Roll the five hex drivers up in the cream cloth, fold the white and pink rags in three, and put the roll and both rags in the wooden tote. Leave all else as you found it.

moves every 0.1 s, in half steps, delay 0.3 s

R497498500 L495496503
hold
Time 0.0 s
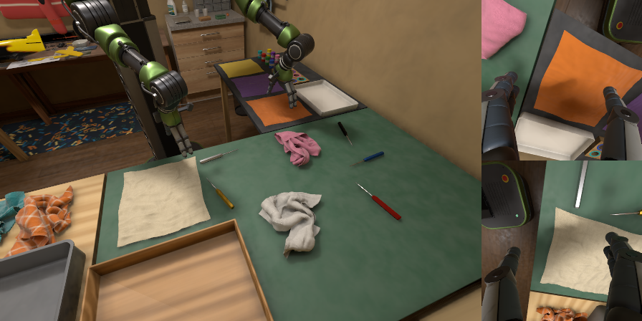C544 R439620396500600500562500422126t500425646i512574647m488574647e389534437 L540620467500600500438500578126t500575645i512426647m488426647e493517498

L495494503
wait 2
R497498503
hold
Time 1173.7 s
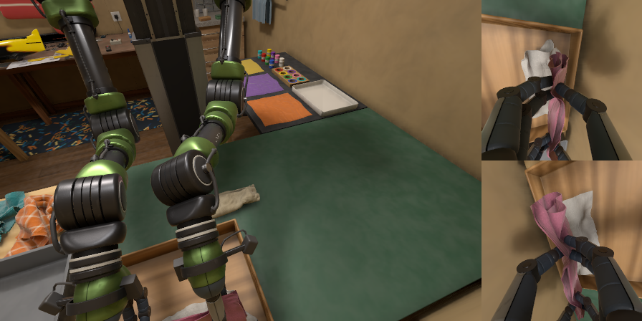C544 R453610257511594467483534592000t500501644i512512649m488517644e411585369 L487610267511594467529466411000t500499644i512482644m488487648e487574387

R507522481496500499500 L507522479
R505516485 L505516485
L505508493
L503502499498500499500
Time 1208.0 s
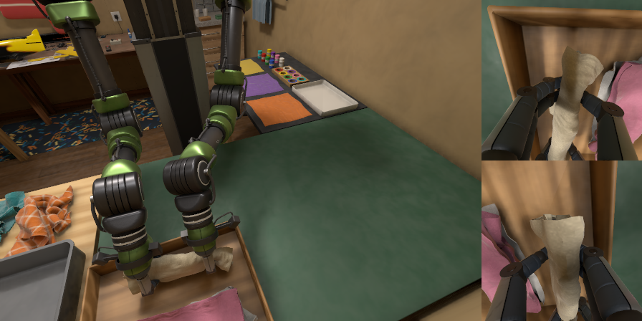C544 R444636291500600501478499598000t500482644i512497645m488498646e404594386 L475636302500600501527501404001t500518644i512499645m488499645e486587404

R502510501 L502510501
R503508499 L502510501
R503508499 L501508498
R501506498500498500500 L501506498
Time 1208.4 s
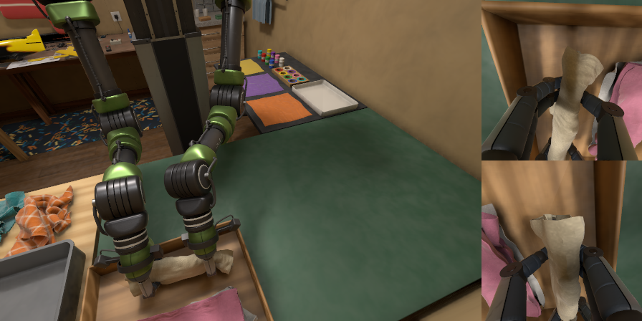C544 R444638291500600501478499598000t500482644i512497645m488498646e404594386 L475638301500600501527500404001t500518644i512499645m488499645e486586403

R501506498 L501506498
R501504498 L503504499
R503502499 L503504499
R503502499 L503504499
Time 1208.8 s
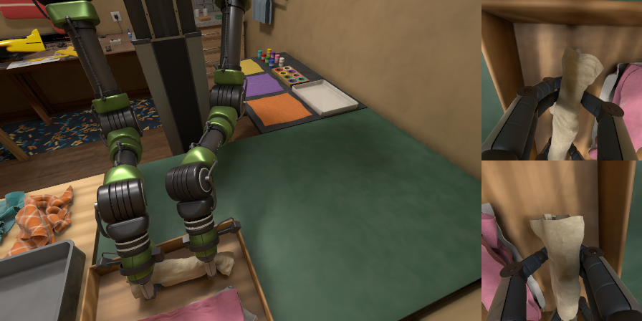C544 R444640290500600501478499598000t500482644i512497645m488498646e404594385 L476640301500600500527500404001t500518644i512499645m488499645e486586403

R503502497 L501504498
R501502498 L501502498
R501502498 L501502498
hold
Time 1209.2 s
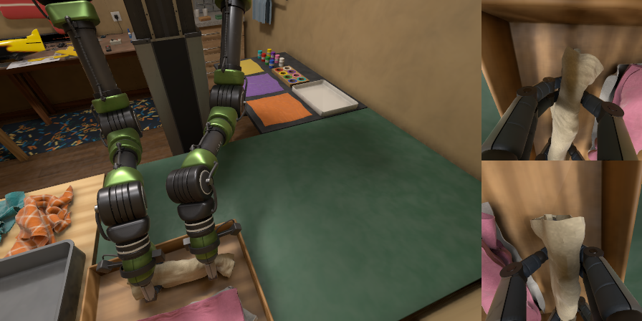C544 R444641290500600501477499597000t500482644i512497645m488498646e404594385 L476641300500600501527500404001t500518644i512499645m488499645e486586402

hold
hold
Ri500494497m500493496
Rt500503498i500505500m500504499 Lt500498499i500497499m500497499
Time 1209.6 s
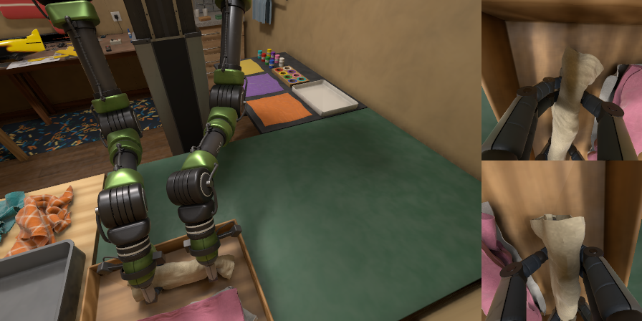C544 R444642289500600501477499597000t500482644i512497645m488498646e404593384 L476642299500600501527500404001t500518644i512499645m488499645e486585402

Rt500490501i500525503m500524502 Lt500511501i500484501m500478502
Rt500481501i500538502m500537501 Lt500519502i500470502m500468502
Rt500479502m500534501 Lt500521502i500472502m500474502
Ri500521499m500527498 Li500475500m500480500
Rt500495500m500513498 Lt500505500i500487499
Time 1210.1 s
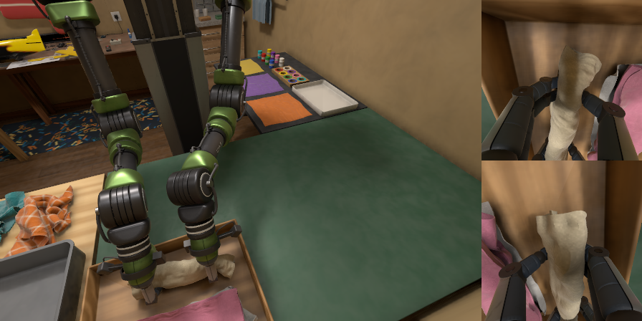C544 R444642289500600501477499597014t500478644i512509647m488510647e404593384 L476642299500600500527500404015t500522644i512491646m488489646e486585402

Rm500503500
Ri500502500m500498501
Rm500497501
hold
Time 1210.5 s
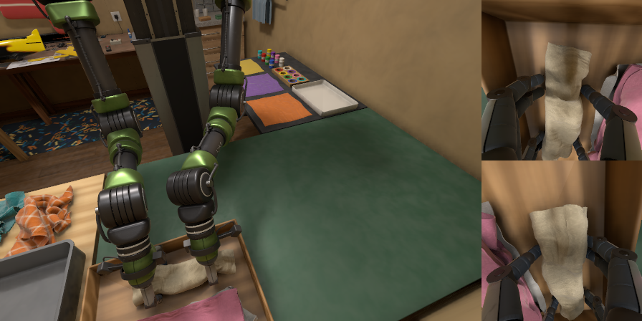C544 R444642289500600501477499597059t500461646i512536647m488540646e404593384 L476642299500600500527500404057t500539646i512464647m488465647e486585402

hold
Rm500499500
hold
hold
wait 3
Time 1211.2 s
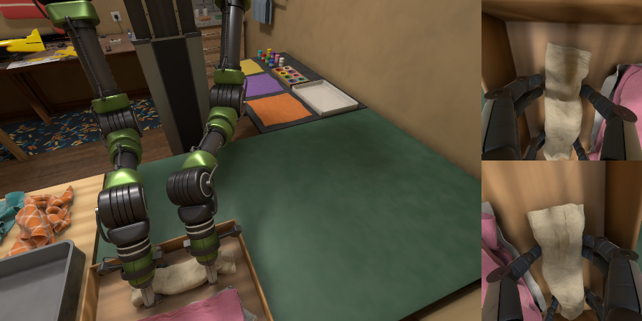C544 R444642289500600501477499597058t500462645i512537647m488537647e404593384 L476642299500600500527500404058t500539646i512463646m488463647e486585402

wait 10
Rt500492500i500509500m500508500 Lt500506500i500494500m500494499
hold
Rt500493500i500507500 Lm500495500
hold
hold
hold
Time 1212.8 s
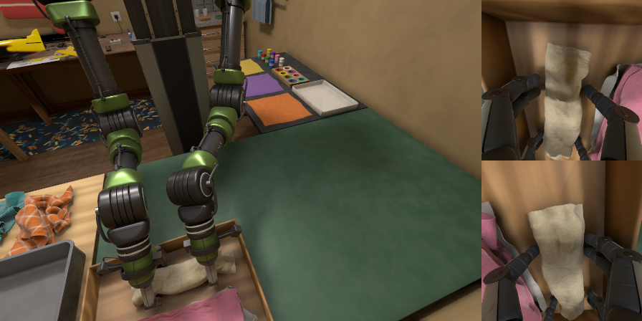C544 R444642289500600501477499597071t500455646i512544647m488543647e404593384 L476642299500600500527500404068t500543646i512458646m488459646e486585402

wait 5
R501496503 L501496503
R501494503 L501494503
R501492503 L501492503
R499490502 L501490503
R499490502 L499490502
R499488502 L499488502
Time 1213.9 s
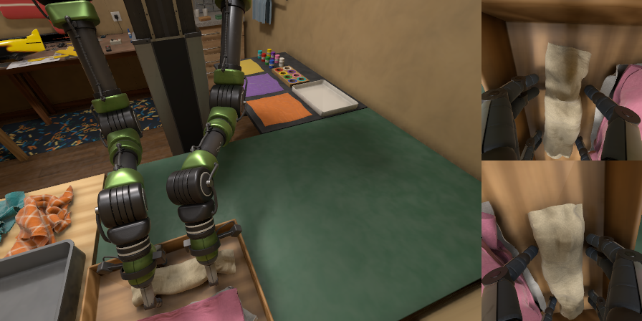C544 R444641289500600501477499597074t500454645i512545647m488545647e404593384 L476642300500600500527500404070t500544646i512457646m488457647e486585402

R499490502 L499490502
R499488502 L499488502
R501486503 L501486503
R501484503 L501484503
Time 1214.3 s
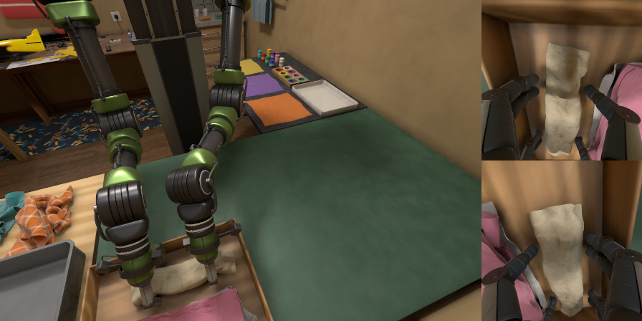C544 R444640289500600501477499597074t500454645i512545647m488545647e404593384 L476640300500600500527500404070t500544646i512457646m488457647e486586402

R502480501 L501482503
R500480500 L501480503
R499478502 L499478502
R499478502 L499478502
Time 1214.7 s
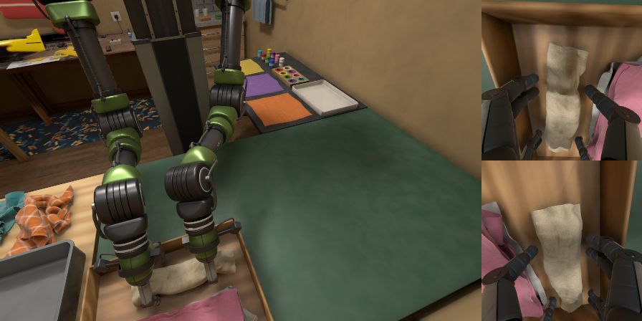C544 R444638289500600501477499597074t500454645i512545647m488545647e405593384 L476638300500600500527500404070t500544646i512457646m488457647e486585402

R501478503 L499478502
R501478503 L499478502
R501478503 L501478503
R499480502 L501480503
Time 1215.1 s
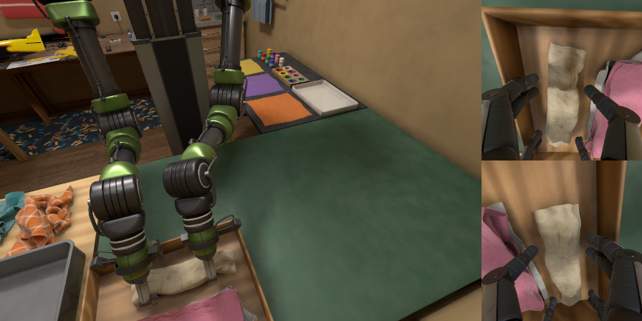C544 R444635289500600501477499597074t500454645i512545647m488545647e405593384 L476635300500600500527500404070t500544646i512457646m488457647e486585401

R500482500 L502482501
R499488502 L500488500
hold
hold
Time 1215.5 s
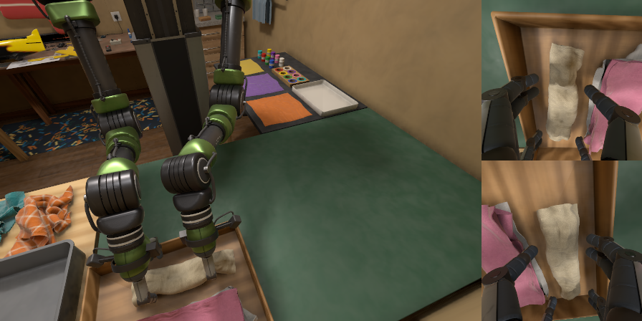C544 R444631289500600501477499597074t500454645i512545647m488545647e405593383 L476632300500600500527500404070t500544646i512457646m488457647e486585401

hold
R501492504t500496500i500504500m500504500 L502492505500498500500t500504500i500495500m500496500
R499486504500502500500t500487500i500513500m500513500 L504486508t500512500i500487500m500487500
R498476506t500480500i500520500m500520500 L507476509t500520500i500479500m500479500
R497468508498504499500t500478500i500521500m500521500 L509468511500498500500t500525500i500475500m500475500
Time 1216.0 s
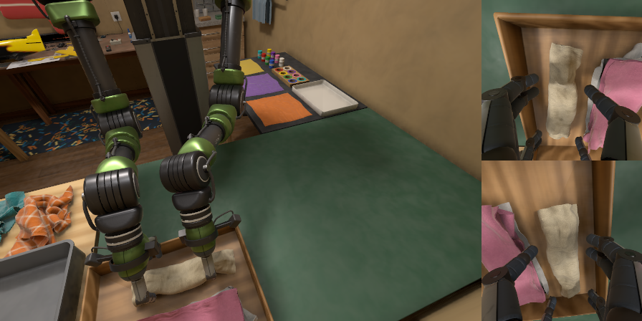C544 R444630289500600501477499597074t500454645i512545647m488545647e405593383 L476631299500600500527500404070t500544646i512457646m488457647e486585401

R495464509498504499500t500486500i500514500m500514500 L511464512500496500500t500520499i500485500m500485500
R495462509499506502500t500490499i500510499m500510499 L511462512i500489499m500489499
R495462509t500495500 L511462512500496500500i500495500
R495462509500504500500t500497500i500503500 L510462514t500501500
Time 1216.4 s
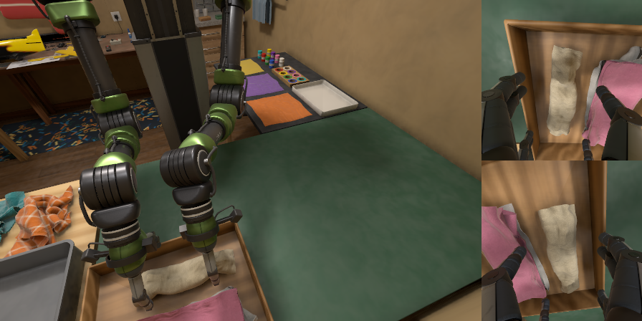C544 R444627290500600500479500598118t500432646i512567647m488567647e405593383 L477627301500600500528500404118t500568646i512433647m488433647e486585401

R491466514500504500500 L516466520500496500500
R487470519500506500500m500501500 L522470529500496500500
R483474526 L530476542500496500500
R479478531500506500500 L535478550500494500500
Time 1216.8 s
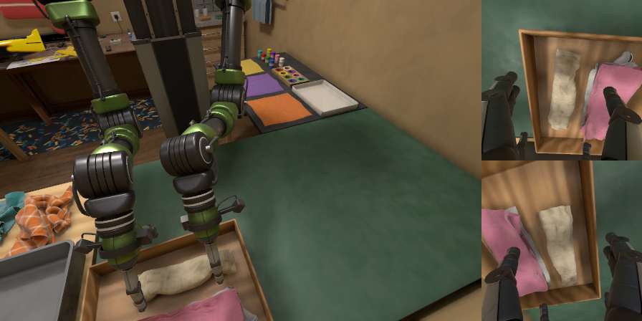C544 R443621291500600500481500598126t500425646i512574646m488573646e405593383 L479621302500600500530500405126t500575645i512426647m488426646e487586402

R476482534 L542482557500494500500
R475484536500506500500 L543484559500494500500
R472484537 L543486559500494500500
R472484537500506500500 L543484559502494501500
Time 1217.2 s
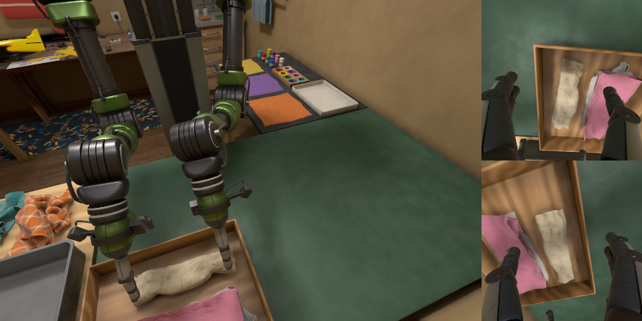C544 R440617295500600500484500599126t500425646i512574647m488574646e404593385 L484617309500600500533500405126t500575645i512426647m488426646e489588406

R472484537 L544484557502494501500
R474484538500506500500 L543484559502494501500
R474484538 L543484559500494500500
R472486537502506501500 L543484559501494498500
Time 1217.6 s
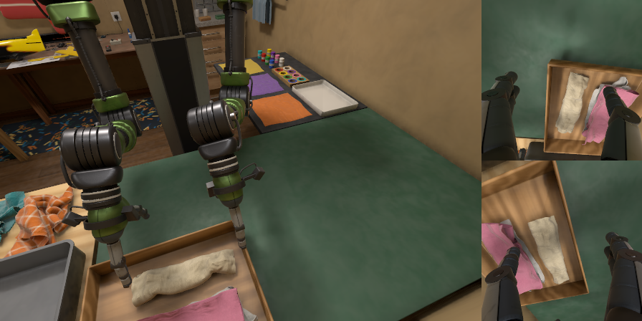C544 R435614300500600500487500599126t500425646i512574647m488574646e402595389 L491615318500600500536500407126t500575645i512426647m488426646e491592413

R472486537 L540488561501494498500
R472488539500504500500 L538490562501494498500
R471492541500504500500 L535494563500494500500
R470496545500504500500 L535496565500492500500
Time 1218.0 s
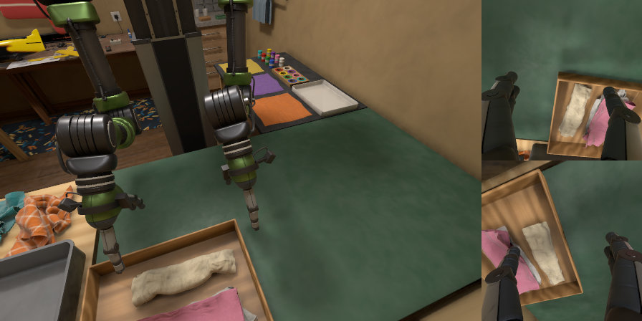C544 R431612306500600500490500600126t500425646i512574647m488574646e400597393 L498612328500600500539500408126t500575645i512426647m488426646e494594420

R470496545499504502500 L535496565500492500500
R469498546499504502500 L535496565500492500500
R469498546500504500500 L533498564500494500500
R470498545500504500500 L532498566502494501500
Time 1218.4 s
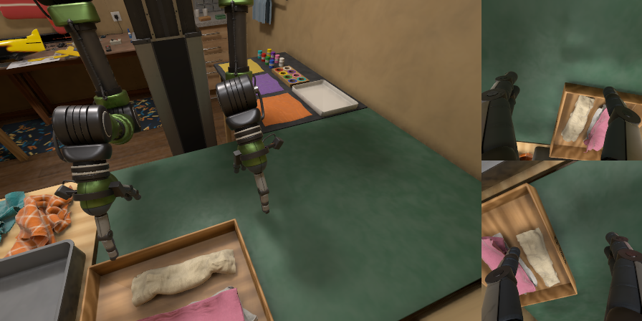C544 R426611313500600500492500600126t500425646i512574647m488574646e397598399 L504611338500600500542500409126t500575645i512426647m488426646e495597428

R470498545500504500500 L532498566503492499500
R470498545502504501500 L532498566501492498500
R470498545502506501500 L533498564501492498500
R472498545 L531498564500494500500
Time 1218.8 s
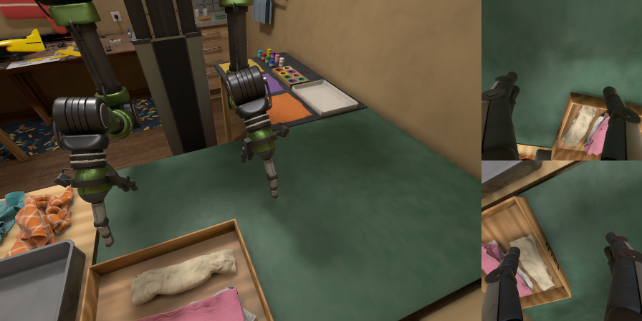C544 R421611320500600500495500600126t500425646i512574647m488574646e394599406 L509611348500600500546500411126t500575645i512426647m488426646e496598437

R475498540500504500500 L528498554500494500500
R481498531 L521498543
R487498519 L512498527
L506500515
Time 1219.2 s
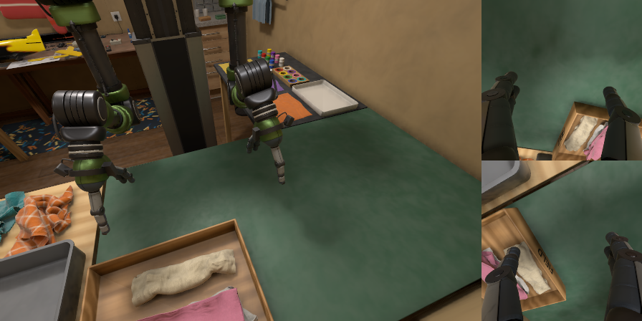C544 R416611327500600501497499600126t500425646i512574647m488574646e391599413 L514611358500600500550500413126t500575645i512426647m488426646e496599446

hold
hold
hold
hold
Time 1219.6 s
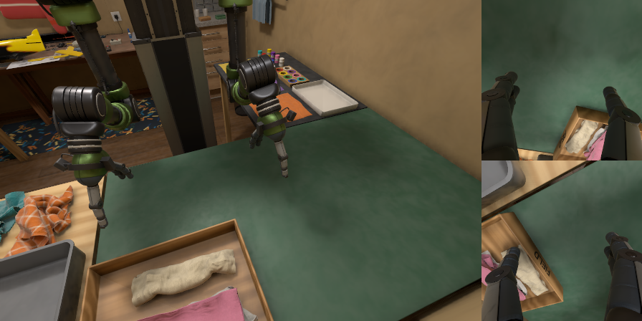C544 R414610330500600500498500600126t500425646i512574647m488574646e390599417 L517611363500600500551500414126t500575645i512426647m488426646e495599451

L499498502
hold
hold
hold
